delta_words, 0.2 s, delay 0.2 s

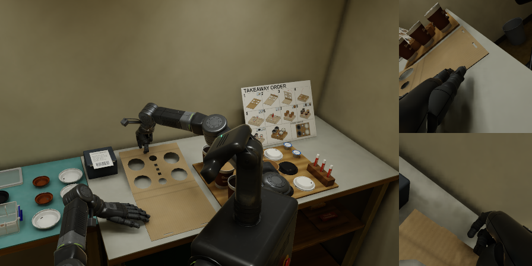R -191 890 1298, 10 97 -22, -39 24 89, 37, tips 15 11 112, 16 82 114, 6 43 74, -10 40 66, -21 39 59. L -211 955 879, 10 99 3, -90 11 -41, 30, tips 56 -104 75, 26 -143 96, 5 -153 102, -18 -145 97, -40 -123 85. Base. Camera 933, 4 51 86, 100 -7 0

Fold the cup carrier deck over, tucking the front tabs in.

R right 5 down 31 near 10 tipnear 1 tipright 1t500501500i500500500m500500500r500500500l500500500 L left 2 down 11 near 3 tipnear 3 tipleft 3 close 15t500500500i500500500m500524520r500500500l500500500 B500500500
